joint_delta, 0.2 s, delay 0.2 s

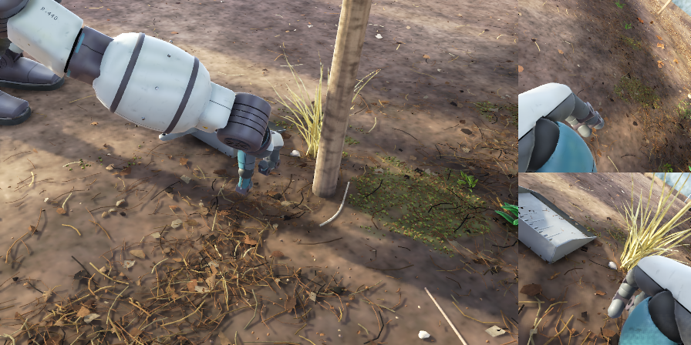R joints 70 39 -42 65 94 -52 -79, 749 -309 57, -3 7 -100, 37 93 5, 28, tips 24 24 133, 24 92 135, 8 54 93. L joints 41 8 10 119 27 -62 70, 761 236 359, 48 -73 -48, -67 -66 34, 119, tips 21 13 152, 30 -130 154, 6 -130 154. Torso joints 12. Camera 846 -1270 746, -8 82 -57, 99 14 7

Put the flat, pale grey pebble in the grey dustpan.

R517476501442507472386501t500500500i500500500m500500500 L500500500500501500500500
